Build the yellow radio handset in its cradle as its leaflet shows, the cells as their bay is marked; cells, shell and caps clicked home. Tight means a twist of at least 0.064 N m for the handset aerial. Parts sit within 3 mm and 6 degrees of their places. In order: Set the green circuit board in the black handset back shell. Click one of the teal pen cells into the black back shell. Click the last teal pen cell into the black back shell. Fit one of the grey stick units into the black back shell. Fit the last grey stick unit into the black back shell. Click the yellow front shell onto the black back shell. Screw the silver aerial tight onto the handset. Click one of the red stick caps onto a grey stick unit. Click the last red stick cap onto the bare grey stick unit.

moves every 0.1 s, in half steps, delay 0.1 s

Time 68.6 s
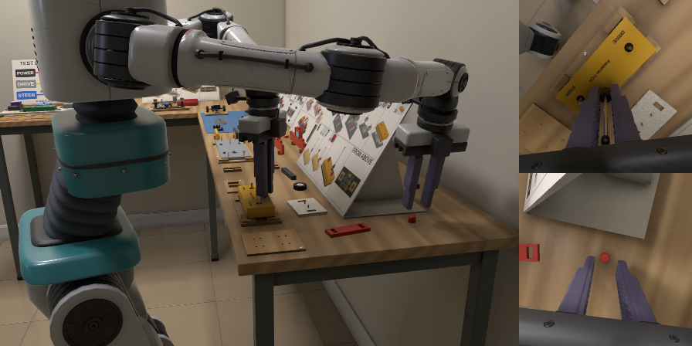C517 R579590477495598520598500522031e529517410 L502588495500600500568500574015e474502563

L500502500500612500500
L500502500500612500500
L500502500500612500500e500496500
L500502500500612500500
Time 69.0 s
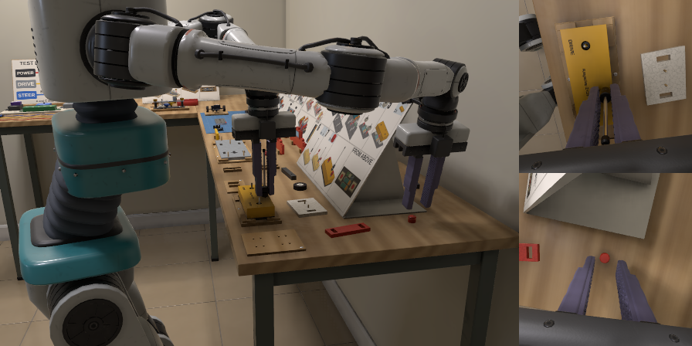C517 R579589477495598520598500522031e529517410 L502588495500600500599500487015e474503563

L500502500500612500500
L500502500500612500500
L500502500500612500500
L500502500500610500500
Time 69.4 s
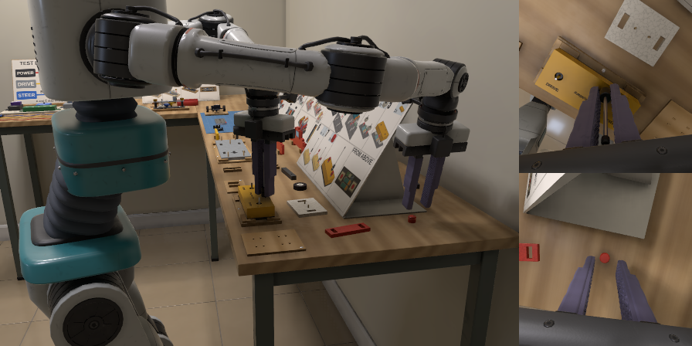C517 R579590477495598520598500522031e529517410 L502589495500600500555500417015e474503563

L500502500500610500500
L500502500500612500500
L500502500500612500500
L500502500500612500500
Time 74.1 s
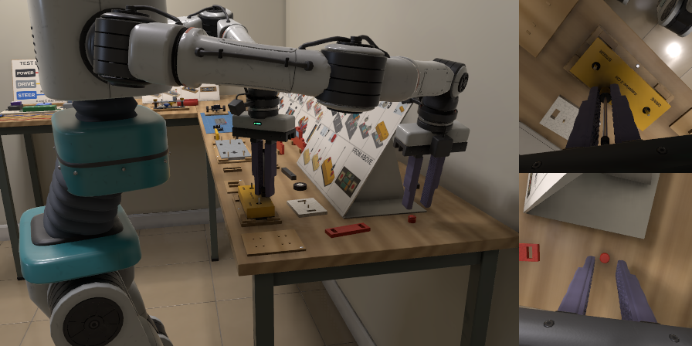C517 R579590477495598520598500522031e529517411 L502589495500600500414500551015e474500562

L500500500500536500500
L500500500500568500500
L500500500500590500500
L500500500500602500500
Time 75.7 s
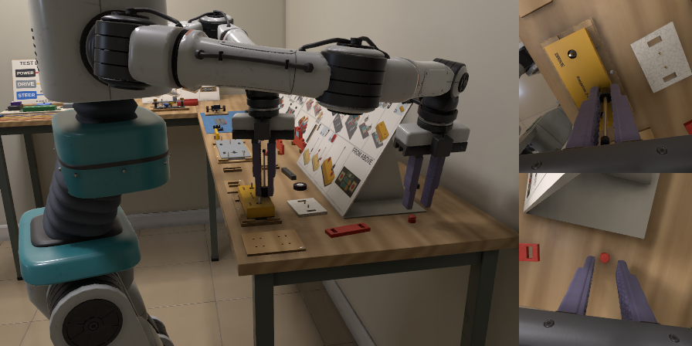C517 R579590477495598520598500522031e529517410 L502589496500600500595500468015e474504563

L500500500500608500500e500496500
L500500500500608500500
L500500500500608500500
L502500499500608500500
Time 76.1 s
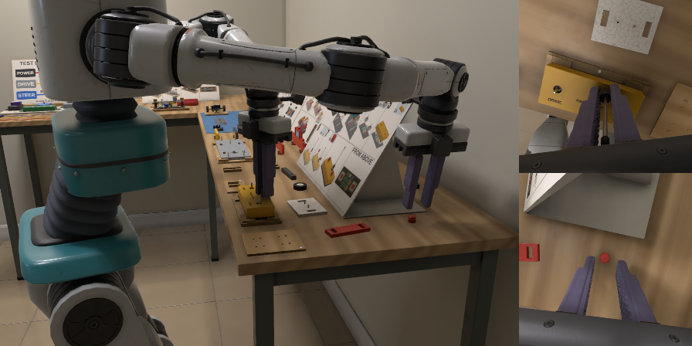C517 R579590477495598520598500522031e529517410 L502589496500600500531500405015e474504563

L500500500500608500500
L500500500500608500500
L500500500500608500500
L500500500500606500500
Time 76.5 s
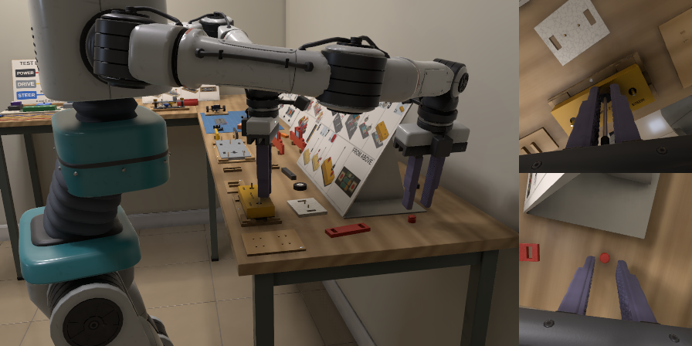C517 R579590477495598520598500522031e529517410 L502589495500600500451500413015e474505563

L500500500500596500500
L500500500500580500510
L500500500500546500509
L500500500500516500500
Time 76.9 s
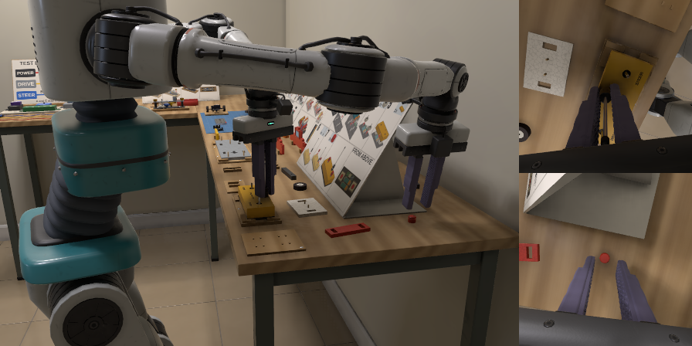C517 R579590477495598520598500522031e529517410 L502589495500600500417500444015e474505563

hold
hold
hold
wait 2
L500500500500466500500
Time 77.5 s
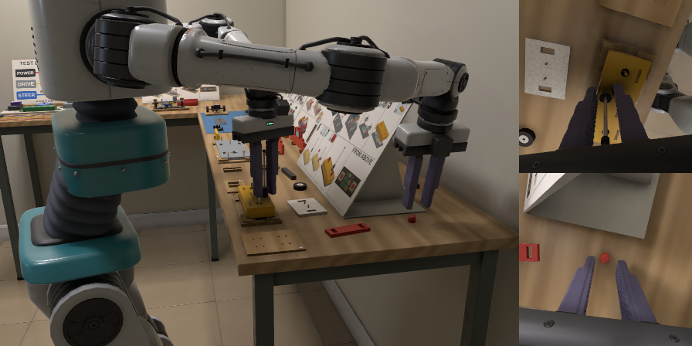C517 R579590477495598520598500522031e529517410 L502589495500600500418500442024e474505563

L500500500500428500500e500494500
L500500500500408500500
L500500500500398500500
L500500500500392500500
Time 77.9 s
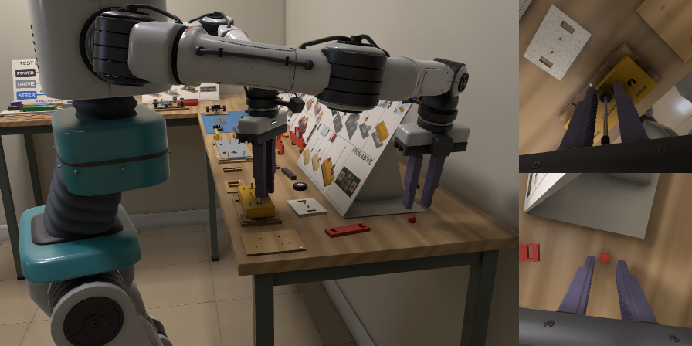C517 R579590477495598520598500522031e529517411 L502589495500600500467500406024e474504563

L500500500500392500500
L500500500500392500500e500494497
L500500500500392500500
L500498500500392500500
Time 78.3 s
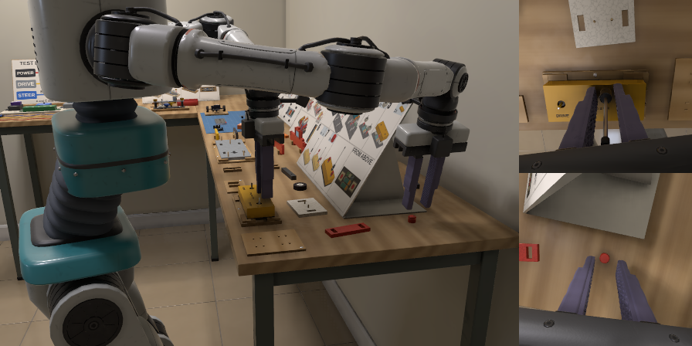C517 R579590477495598520598500522031e529518410 L502589496500600501547501412024e474504563

L500498500499392498500
L500500500499392498500
L500500500500392500500
L500500500500392500500
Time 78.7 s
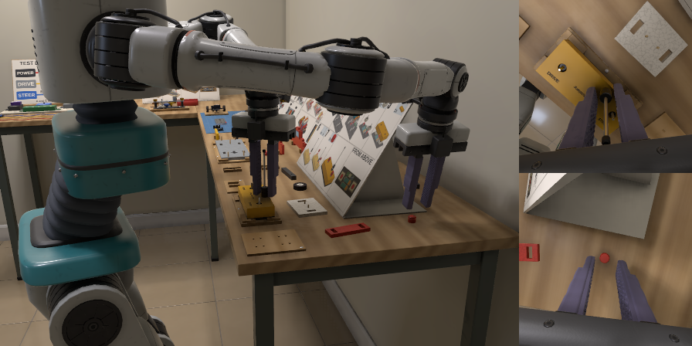C517 R579590477495598520598500522031e529517410 L502589496500600500597500475024e474503563

L500500500500392500500
L500500500500392500500
L502500499500394500500
L502500499499394498500
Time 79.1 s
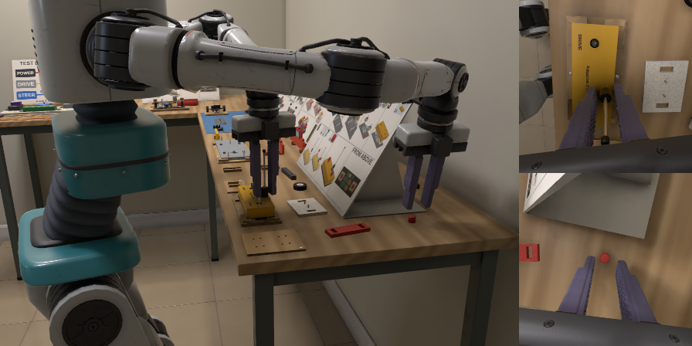C517 R579590477495598520598500522031e529517410 L502589495500600500578500562024e474503562

L500500500499392498500e500492500
L498500501500392500500
L500500500500392500500
L500502500500392500500
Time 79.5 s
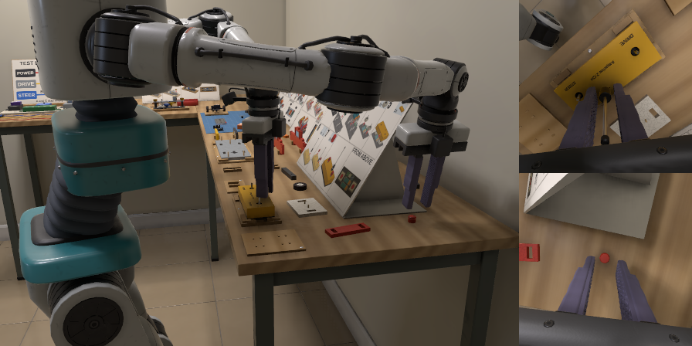C517 R579590477495598520598500522031e529517411 L502589495500600500517500599024e474502563

L500500500500392500500
L500500500500392500500e500490497
L500500500500394500500
L500500500500404500500
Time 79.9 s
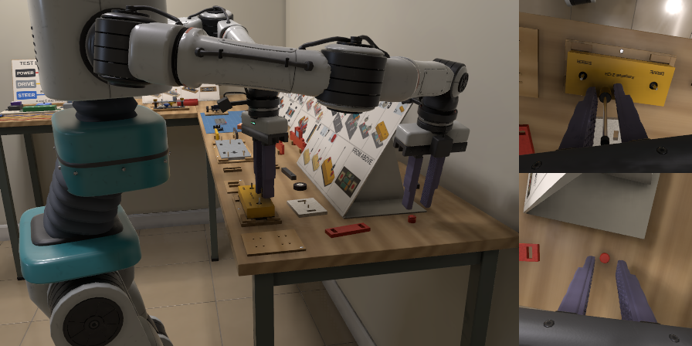C517 R579590477495598520598500522031e529517411 L502589495500600500439500579024e474500562

L500500500500420500484
L500500500500452500500
hold
hold
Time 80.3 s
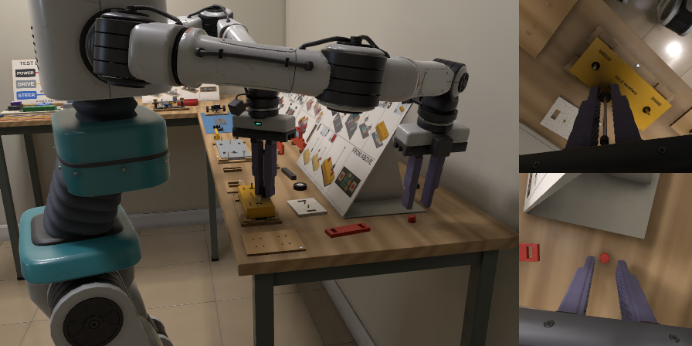C517 R579590477495598520598500522031e529517411 L502589495500600500414500551015e474500562

L500500500501506502500
L500500500501534502500
L500500500500568500500
L500500500500590500500
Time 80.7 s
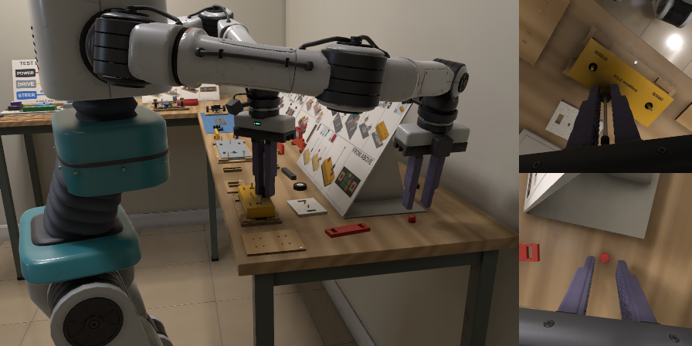C517 R579590477495598520598500522031e529517410 L502589495500600500437500578015e474501562

L500500500500602500500
L500500500500606500500
L500500500500608500500
L498500501500608500500
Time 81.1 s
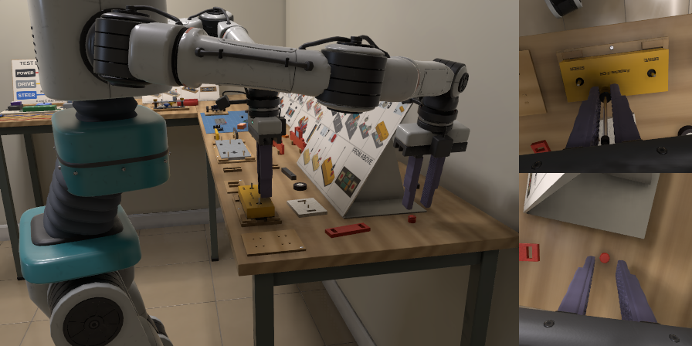C517 R579590477495598520598500522031e529517410 L502589495500600500513500599015e474502563

L498500501500608500500
L500500500501608502500
L500500500501608502500
L500500500500608500500
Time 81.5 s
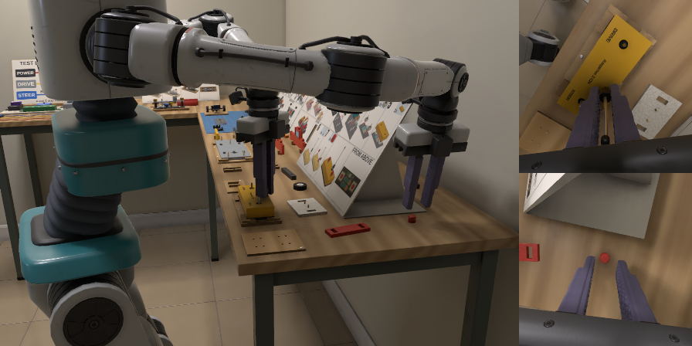C517 R579590477495598520598500522031e529517410 L502589495500600500582500558015e474503563

L500500500500608500500
L500500500500608500500e500498500
L500500500500608500500
L501500502500608500500
